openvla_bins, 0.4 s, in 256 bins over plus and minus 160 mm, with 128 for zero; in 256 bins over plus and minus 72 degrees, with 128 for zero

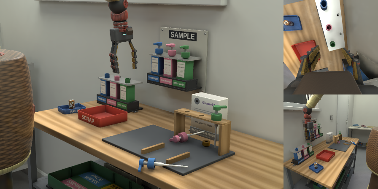R -74 -122 1843, 10 96 26, 84 -22 49, 84. Base. Camera 517, 1 -97 -23

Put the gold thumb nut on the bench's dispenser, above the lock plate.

152 140 61 134 148 124 140 128 128 128
